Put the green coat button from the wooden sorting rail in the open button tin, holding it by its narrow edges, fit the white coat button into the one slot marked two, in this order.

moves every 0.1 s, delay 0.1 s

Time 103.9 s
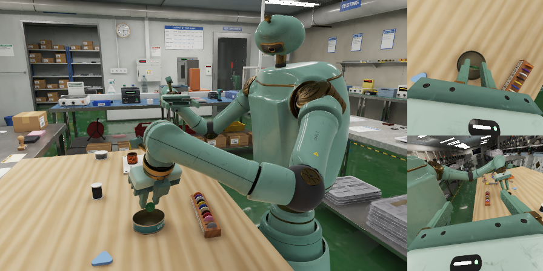C514 R481533501536507407407499464110e510575580 L464580401472587540581499558024e548555372

L500500500500499501500
hold
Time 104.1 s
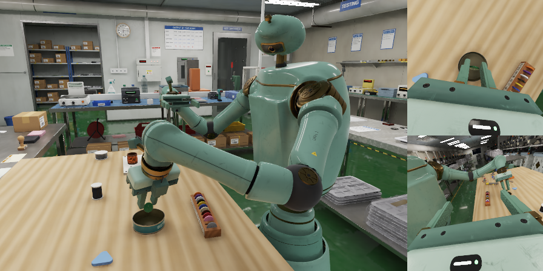C514 R481533501536507407407499464110e510575580 L464580401472588539581500559024e547555372

L501500500500500500500
L501501501
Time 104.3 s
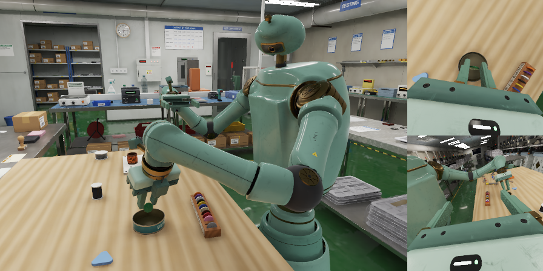C514 R481533501536507407407499464110e510575580 L463580401471587539580500559024e548556372

L501506500
L501512500
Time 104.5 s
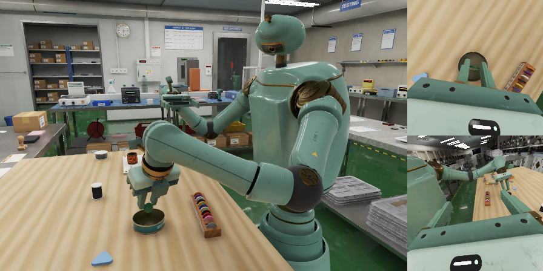C514 R481533501536507407407499464110e510575580 L464580401471587539580500559024e548556372

L501516500
L501518500
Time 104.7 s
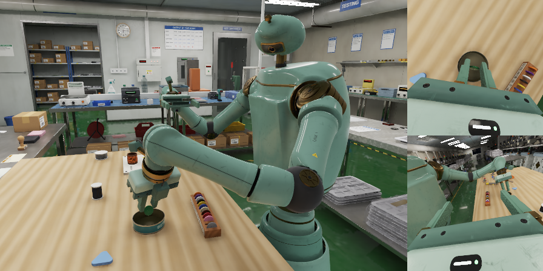C514 R481533501536507407407499464110e510575580 L464583401471587539581500559024e548557372

L501514500
L501508500
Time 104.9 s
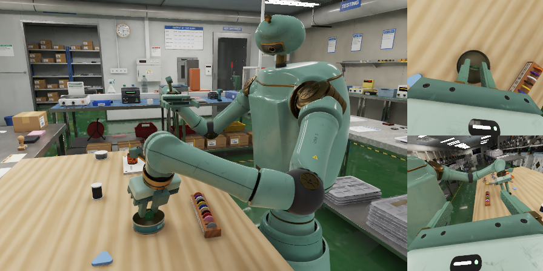C514 R481533501536507407407499464110e510575580 L464587401471587539581500559024e549558373

hold
L501501500
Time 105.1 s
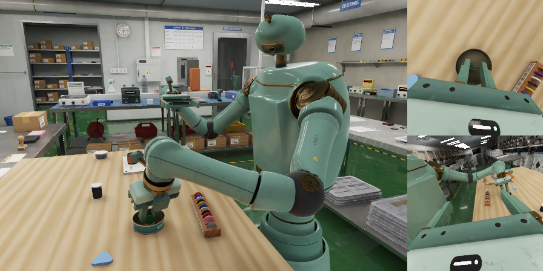C514 R481533501536507407407499464110e510575580 L464589401471587539581500559024e550559373

hold
hold
L500500500500500500511
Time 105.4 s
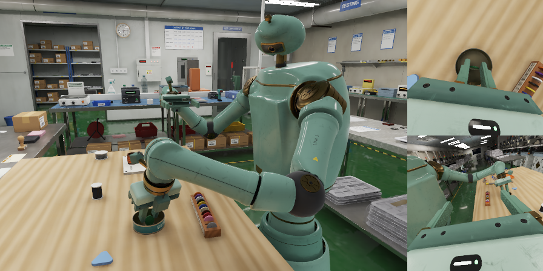C514 R481533501536507407407499464110e510575580 L464589401471587539581500559024e550559373

hold
hold
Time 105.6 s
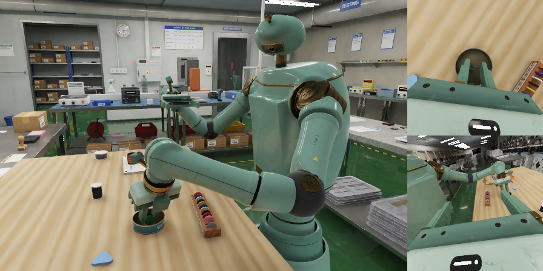C514 R481533501536507407407499464110e510575580 L464589401471587539581500559034e550559373

hold
L501495500
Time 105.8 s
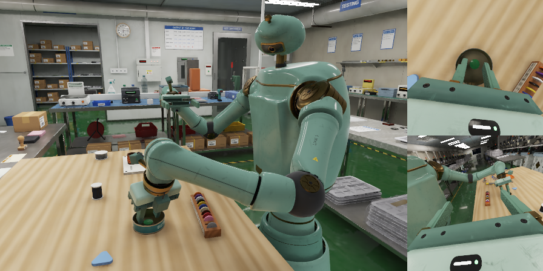C514 R481533501536507407407499464110e510575580 L464590401471587539581500559035e550559373

L501488500
L503477502500501500500
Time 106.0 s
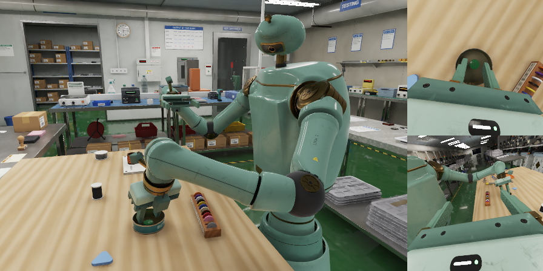C514 R481533501536507407407499464110e510575580 L464589401471587539581500559035e550559373

L507465506500503500500e496488495
L518466513500506500500
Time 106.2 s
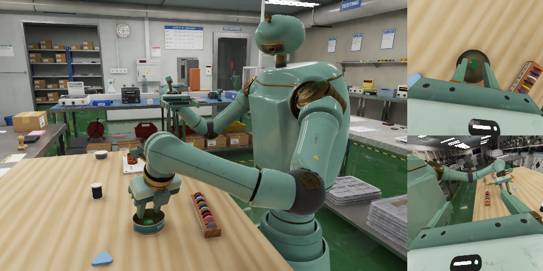C514 R481533501536507407407499464110e510575580 L464584401471587539581500559035e549557372

L532480523500511500500
L541493530501515500500
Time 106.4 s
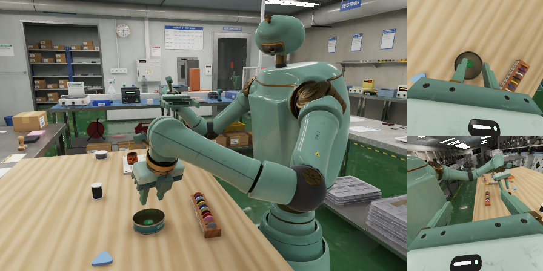C514 R481533501536507407407499464110e510575580 L468577404473587540583500556035e549555371

L543498532502516500500
L543503531502515500500e518507497
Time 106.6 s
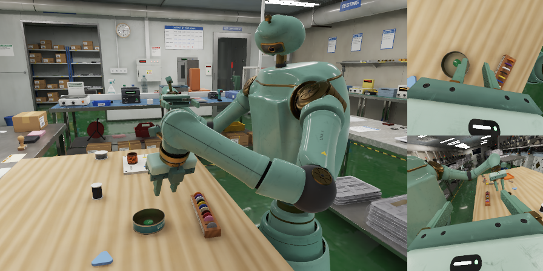C514 R481533501536507407407499464110e510575580 L476575410477587543589501546035e554555369

L541508530501514500500
L534511525501512499500
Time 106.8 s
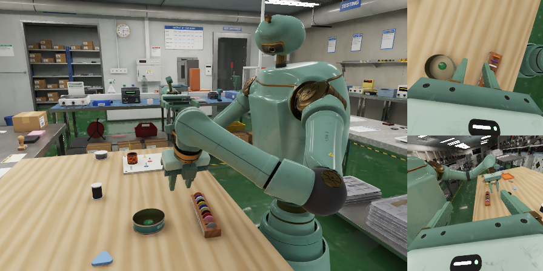C514 R481533501536507407407499464110e510575580 L486576417482587546593501536035e558556368

L523511517501508499500
L512508509501505500500
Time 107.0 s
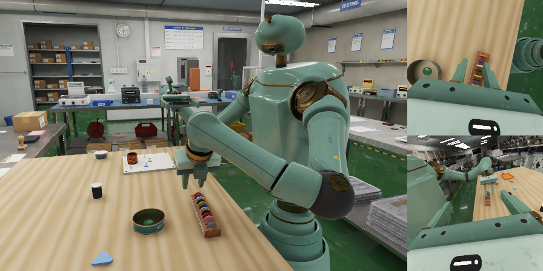C514 R481533501536507407407499464110e510575580 L493578423486587547596501527035e561557367

L505504503
hold
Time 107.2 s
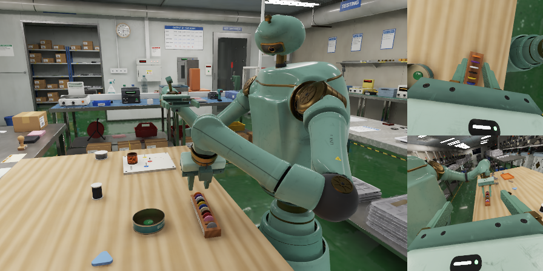C514 R481533501536507407407499464110e510575580 L496580425488587548597500524035e563558367

hold
hold
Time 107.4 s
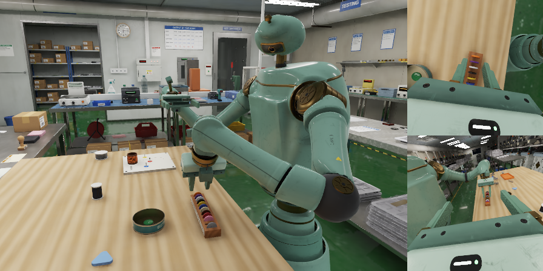C514 R481533501536507407407499464110e510575580 L496580425488587549597500523035e563558367

L501505500
L502511500
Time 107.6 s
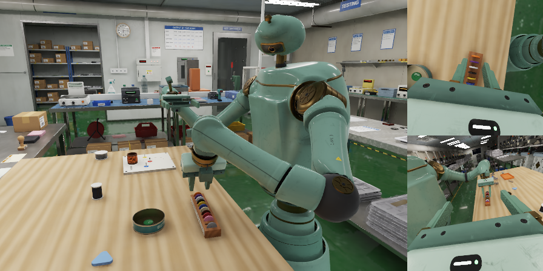C514 R481533501536507407407499464110e510575580 L496581425488587549597500523035e563558367

L502515500
L501515500
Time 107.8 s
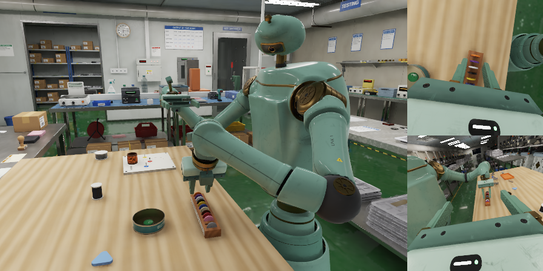C514 R481533501536507407407499464110e510575580 L497584425488587549597500523035e564559367

L500511500
L500506500
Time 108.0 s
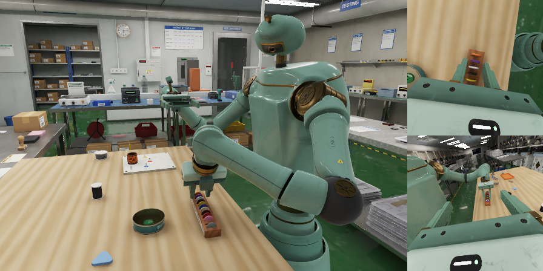C514 R481533501536507407407499464110e510575580 L497587425488586549597500523035e565560368

L501503500
hold
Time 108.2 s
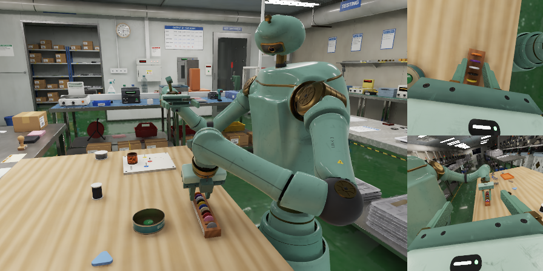C514 R481533501536507407407499464110e510575580 L496588425488586549597500523035e566561368

hold
L500499500500500500486
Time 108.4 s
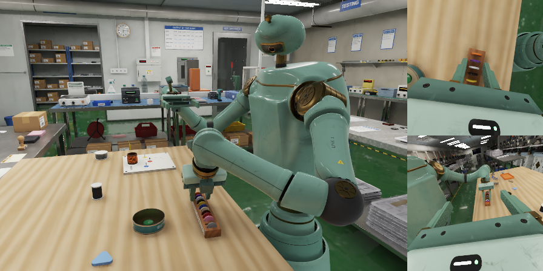C514 R481533501536507407407499464110e510575580 L497588425488587549597500523035e566561368

hold
hold
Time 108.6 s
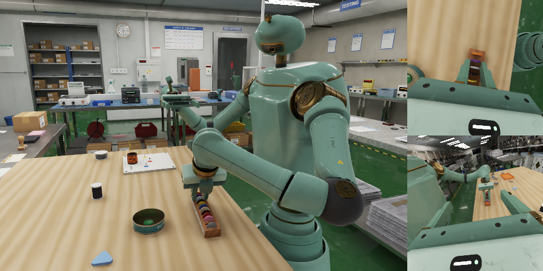C514 R481533501536507407407499464110e510575580 L497588425488587549597500523024e566561368

hold
L501499500500500500496
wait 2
L500495500
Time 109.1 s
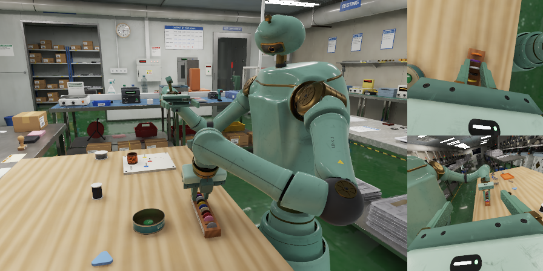C514 R481533501536507407407499464110e510575580 L497588425488587549597500523024e566561368

L500488500
L500481500e494496499
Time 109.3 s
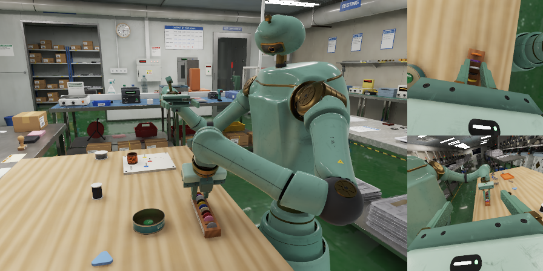C514 R481533501536507407407499464110e510575580 L497586425488587549597500523024e565560368

L501477497e495494498
L504480484
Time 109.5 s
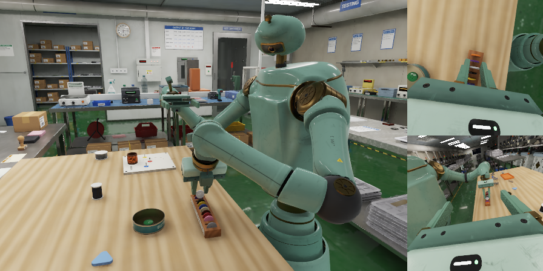C514 R481533501536507407407499464110e510575580 L497582425488587549597500523024e564559367

L508485468
L511493459
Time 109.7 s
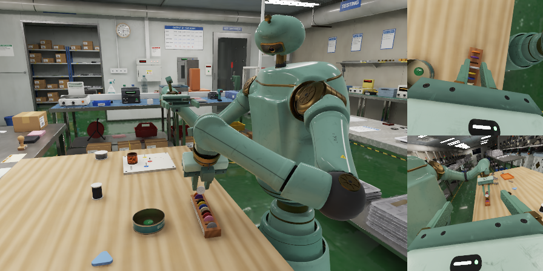C514 R481533501536507407407499464110e510575580 L498578420488587549597500523024e565557366

L511499456
L511502457e525481490
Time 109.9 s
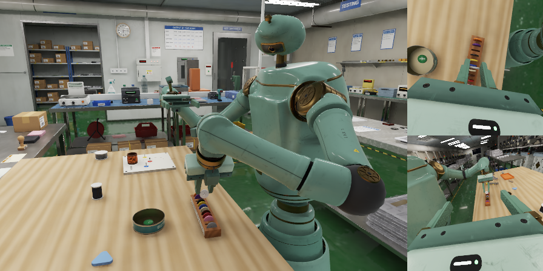C514 R481533501536507407407499464110e510575580 L500577410488586549597500523024e571552362

L510504461e522484493
L507508474
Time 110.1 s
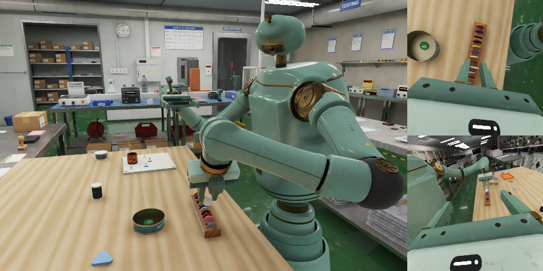C514 R481533501536507407407499464110e510575580 L502577401488586549597500523024e577548360

L504510487
L502507496
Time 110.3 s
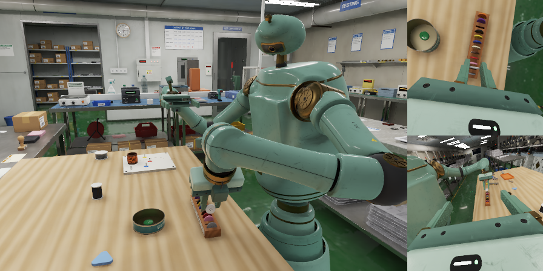C514 R481533501536507407407499464110e510575580 L504579396488586549597500523024e580545359

hold
L500500500
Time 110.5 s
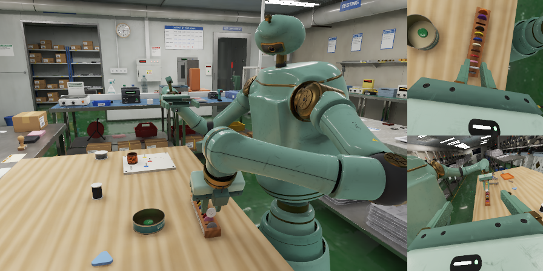C514 R481533501536507407407499464110e510575580 L504581396488586549597500523024e581545359

hold
L500501500500499500500
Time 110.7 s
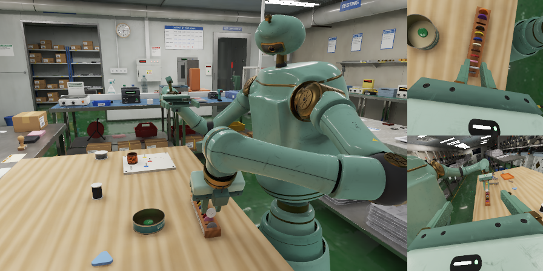C514 R481533501536507407407499464110e510575580 L504581395488587549597500523024e581545359

L500505501499499500500
L499509501498500499500
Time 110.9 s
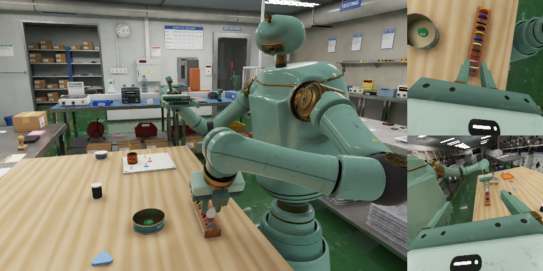C514 R481533501536507407407499464110e510575580 L503581395488587548597500524024e581545359

L499510501
L500508500
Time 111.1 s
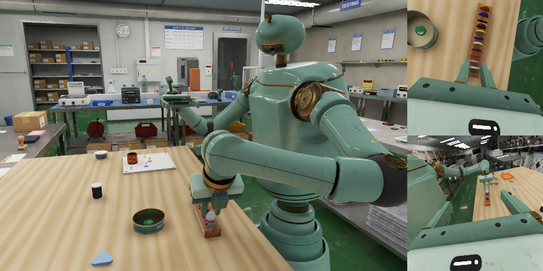C514 R481533501536507407407499464110e510575580 L503583396489587547597500523024e580546359

L501507500
L500506500
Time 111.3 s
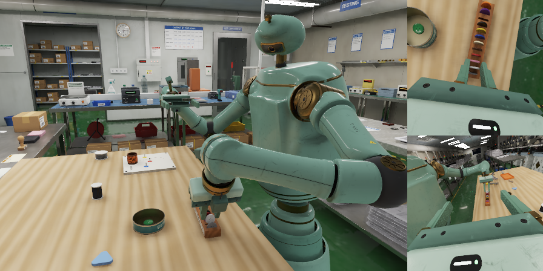C514 R481533501536507407407499464110e510575580 L503585396489587547597500523024e580547360

L500506500
L501506500
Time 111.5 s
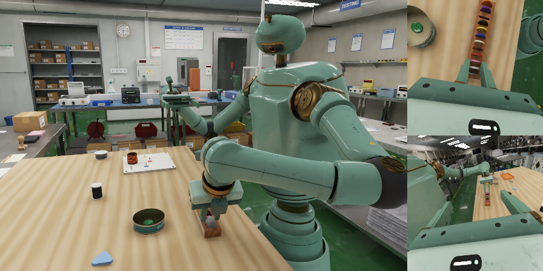C514 R481533501536507407407499464110e510575580 L503587396489587547597500523024e580547360

L501504500
hold
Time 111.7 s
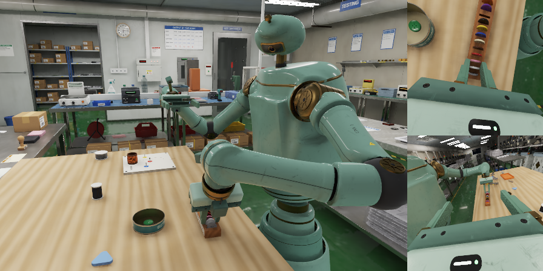C514 R481533501536507407407499464110e510575580 L503588396489587547597500523024e581548360

hold
L500500500500500501511
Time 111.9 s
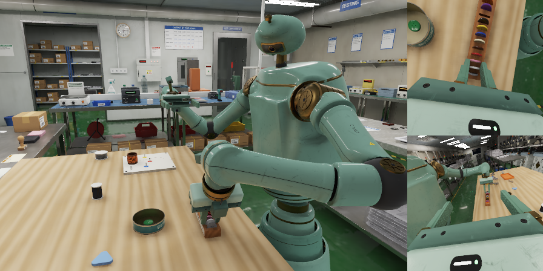C514 R481533501536507407407499464110e510575580 L503588396489587547597500523024e581548360

hold
L500499501500500500500
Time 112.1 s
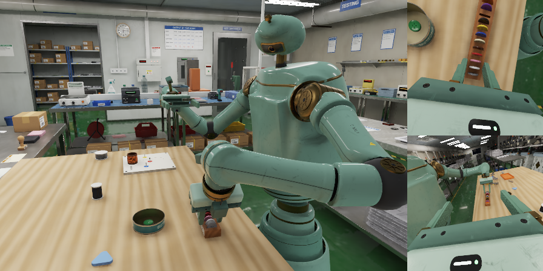C514 R481533501536507407407499464110e510575580 L503588395488587547597500523035e581548360

hold
L501498500
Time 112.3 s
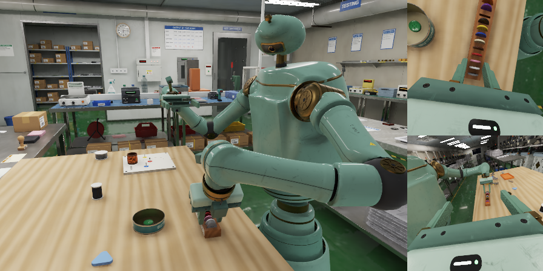C514 R481533501536507407407499464110e510575580 L503588396489587547597500523035e581548360

L501492500
L501483500
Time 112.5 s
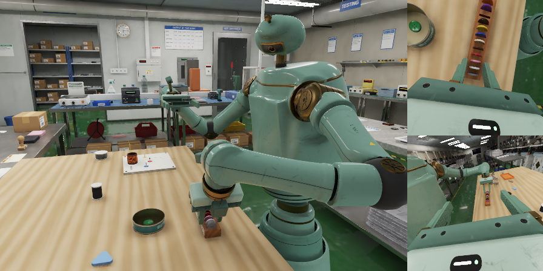C514 R481533501536507407407499464110e510575580 L503587396489587547597500523035e581548360

L504471499
L510461499e506481494
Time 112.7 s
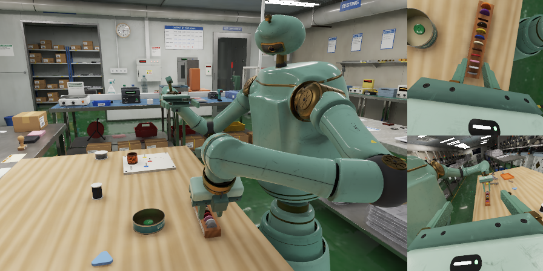C514 R481533501536507407407499464110e510575580 L503583396489587547597500523035e581546359

L518458497e513475494
L523460497e521468494
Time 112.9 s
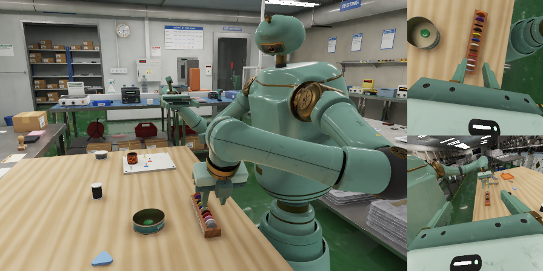C514 R481533501536507407407499464110e510575580 L506574395488587547597500523035e582542358

L520470498e516478497
L513481499
